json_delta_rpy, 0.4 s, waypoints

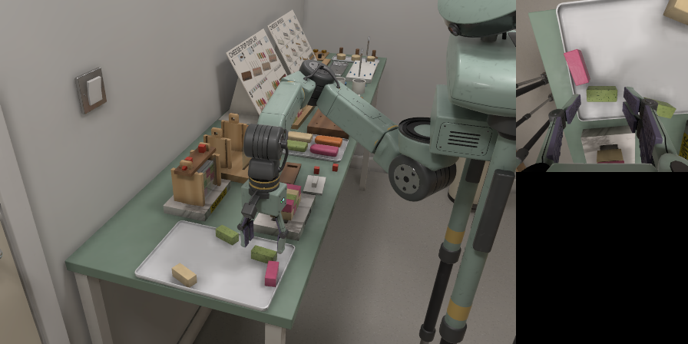R 537 193 57, 0 -1 -100, 99 -12 0, 69. Base. Camera 287 972 694, 28 -83 -49, -95 -32 0

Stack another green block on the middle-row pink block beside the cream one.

{"arm": {"position": {"x": 0.2, "y": -0.5, "z": -27.0}, "rotation": {"roll": 0.2, "pitch": 0.0, "yaw": 0.0}}, "base": {"forward": 0.0, "left": -0.2, "turn_left": 0.0}}
